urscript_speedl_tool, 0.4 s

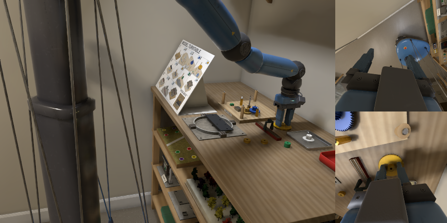R 500 487 1073, 0 100 0, 96 0 28, 33. L -478 393 1318, 0 100 0, 92 0 -40, 94. Base. Camera 1367, 1 39 92, 100 -4 0

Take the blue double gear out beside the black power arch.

speedl(in_tool([0.017, -0.008, -0.149, 0.00, 0.00, 0.00]), a=5) # right
rq_move(166) # right
speedl(in_tool([0.000, 0.000, 0.000, 0.00, 0.00, 0.00]), a=5) # left
rq_move(0) # left
set_base([0.000, 0.000, 0.000])
